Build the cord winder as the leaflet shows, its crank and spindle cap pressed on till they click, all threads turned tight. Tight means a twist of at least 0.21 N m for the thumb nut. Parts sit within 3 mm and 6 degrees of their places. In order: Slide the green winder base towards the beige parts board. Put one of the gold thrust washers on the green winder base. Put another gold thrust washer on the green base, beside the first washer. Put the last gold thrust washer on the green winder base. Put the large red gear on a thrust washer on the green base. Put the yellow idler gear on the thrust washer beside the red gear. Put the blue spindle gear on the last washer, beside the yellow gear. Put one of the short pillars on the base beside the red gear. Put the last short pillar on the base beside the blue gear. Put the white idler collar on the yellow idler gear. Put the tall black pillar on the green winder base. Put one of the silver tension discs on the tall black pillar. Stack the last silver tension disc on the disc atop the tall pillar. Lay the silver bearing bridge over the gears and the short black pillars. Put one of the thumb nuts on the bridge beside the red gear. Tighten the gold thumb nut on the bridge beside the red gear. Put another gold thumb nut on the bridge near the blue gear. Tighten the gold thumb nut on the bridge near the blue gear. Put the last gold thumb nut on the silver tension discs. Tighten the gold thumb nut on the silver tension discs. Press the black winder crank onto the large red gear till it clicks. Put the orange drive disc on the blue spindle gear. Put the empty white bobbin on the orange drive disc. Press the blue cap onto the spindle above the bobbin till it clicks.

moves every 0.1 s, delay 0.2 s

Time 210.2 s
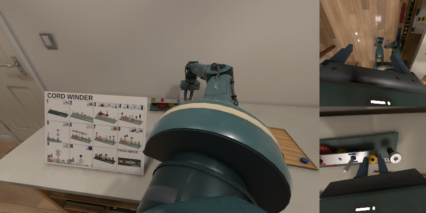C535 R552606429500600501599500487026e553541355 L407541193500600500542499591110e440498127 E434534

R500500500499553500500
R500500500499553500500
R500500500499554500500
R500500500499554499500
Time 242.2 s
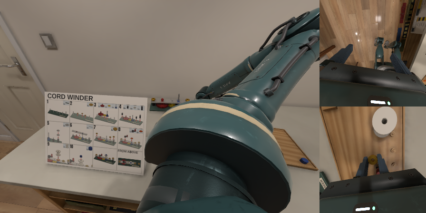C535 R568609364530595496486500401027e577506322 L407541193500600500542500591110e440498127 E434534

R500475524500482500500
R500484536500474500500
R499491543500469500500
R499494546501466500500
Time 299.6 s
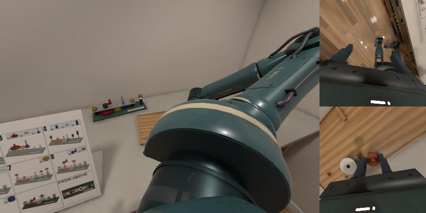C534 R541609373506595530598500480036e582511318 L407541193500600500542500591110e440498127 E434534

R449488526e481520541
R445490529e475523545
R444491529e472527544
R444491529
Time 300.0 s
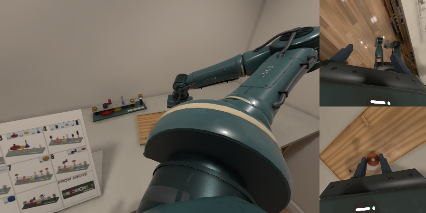C535 R522601383506595530598499481036e574518335 L407541193500600500542500591110e440498127 E434534

R444491529
R444491529
R445491529501501501500
R445490529
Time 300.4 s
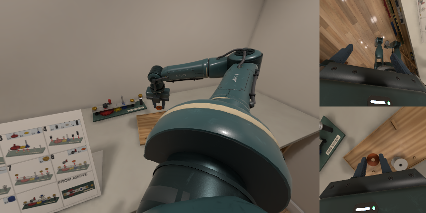C535 R493596399507595530598499481036e557535353 L407542193500600500542500591110e440498126 E434534

R445488530
R445488530
R444489530501500500500
R444491529501499500500
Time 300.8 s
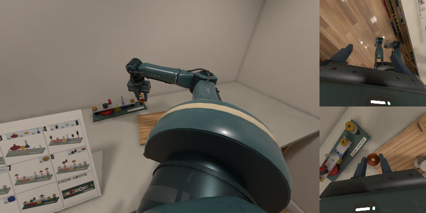C535 R472592410506595530598500480036e530554361 L407542193500600500542500591110e440498126 E434534

R450495525501499500500
R459498522
R472501516
R484505510
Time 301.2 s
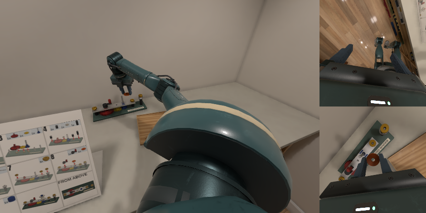C535 R449589422506596528598499480036e498553359 L407542193500600500542500591110e440498127 E434534

R494506507
R499506503
R500503501
hold
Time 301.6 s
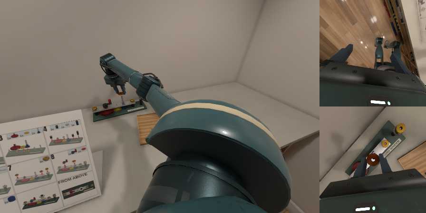C535 R443592426506595530598500480036e492552357 L407542193500600500542500591110e440498127 E434534

hold
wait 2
R501503500
R501506500
R501506500
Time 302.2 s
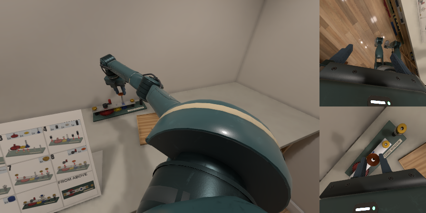C535 R443593426506595530598500480036e492552357 L407542193500600500542500591110e440498127 E434534

R500504500
R500503500
R500503500
R500504500
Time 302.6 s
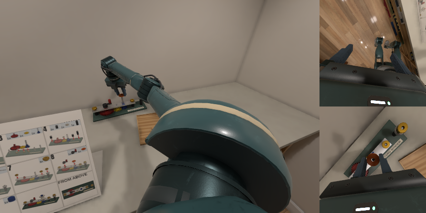C535 R443595426506595530598500480036e492553357 L407542193500600500542500591110e440498127 E434534

R500505500
R500507500
R500509500
R500512500
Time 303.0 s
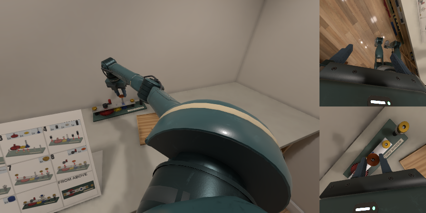C535 R443597426506595530598500481036e493554357 L407542193500600500542500591110e440498127 E434534

R500515500
R500518500
R500518500
R500514500
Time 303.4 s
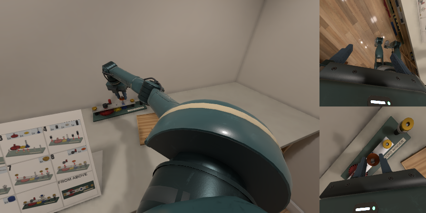C535 R443604426506595530598500481036e493557357 L407542193500600500542500591110e440498127 E434534

R500508500
R500505500
R500504500
hold
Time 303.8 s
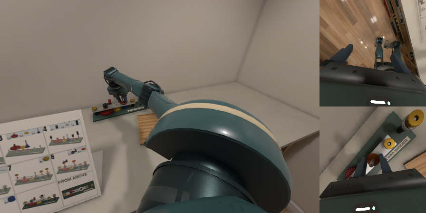C535 R443608426506595531598500481036e493559356 L407542193500600500542500591110e440498127 E434534

hold
hold
R500501500500500500510
R500501500500500500509
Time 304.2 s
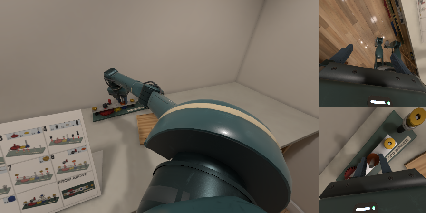C534 R443608426506595531598500481036e493559356 L407542193500600500542500591110e440498127 E434534

hold
hold
R500494500
R500484500
